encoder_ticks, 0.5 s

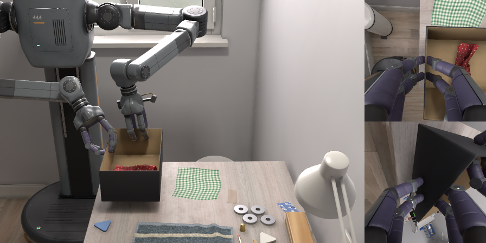R joints 65 17 -100 109 25 -56 11, 530 264 877, 43 53 -73, -27 85 45, 1, tips 22 -12 176, 22 8 175, -22 8 175, -22 -13 175. L joints 10 88 -25 123 -108 85 36, 425 371 880, 0 18 -98, 100 0 0, 0, tips 22 8 176, 22 -8 176, -22 -8 175, -22 8 175. Torso joints 645. Camera 1992 522 1687, -90 0 -43, 1 100 -1
2782,2239,911,3290,2331,1416,2175,1,22,-12,176,22,8,175,-22,8,175,-22,-13,175,2166,3054,1769,3446,824,3011,2454,0,22,8,176,22,-8,176,-22,-8,175,-22,8,175,645

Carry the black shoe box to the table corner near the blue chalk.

2775,2237,897,3274,2316,1437,2184,0,22,-1,171,22,-6,168,-22,-6,168,-22,-3,171,2158,3039,1758,3439,801,3001,2453,0,22,-7,168,22,17,164,-22,13,165,-22,-12,164,646
